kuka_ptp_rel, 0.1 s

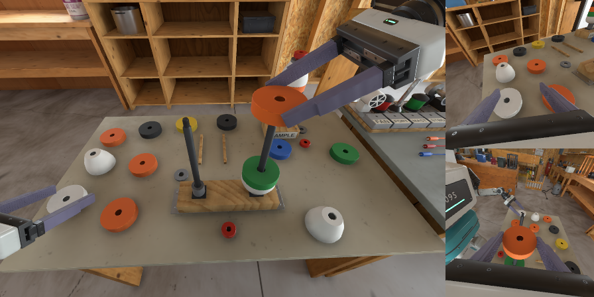R joints 65 43 -27 105 -63 92 -30, 407 -97 337, -6 83 -56, 100 7 0, 88. L joints -48 32 46 137 -112 49 -17, 373 398 81, 81 -17 -56, -20 -98 0, 108. Torso joints 280. Base. Head 0 46. Camera 150 0 489, 69 0 -72, 0 -100 0

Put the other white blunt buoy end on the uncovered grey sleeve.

R: GRIP(76.5)
L: PTP_REL {A1 0.60, A2 -1.68, A3 0.29, A4 0.45, A5 -3.54, A6 0.60, A7 3.07}
